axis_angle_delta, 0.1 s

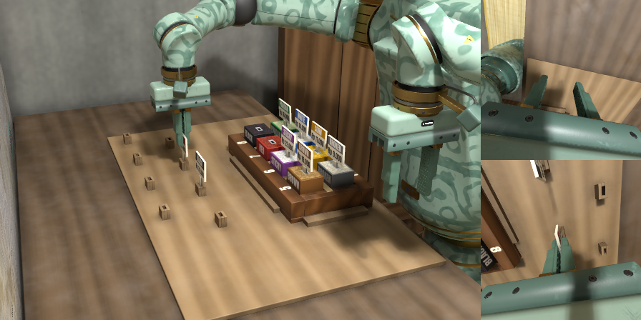R 582 -218 76, 0 0 -100, 100 -2 0, 3. L 393 265 159, 0 1 -100, 100 -2 0, 45. Base. Camera 865 855 541, -32 -85 -42, -93 36 -1

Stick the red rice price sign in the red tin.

right position: 0.0 0.0 1.2; gripper: 0.0
base: 0.0 0.0 0.0
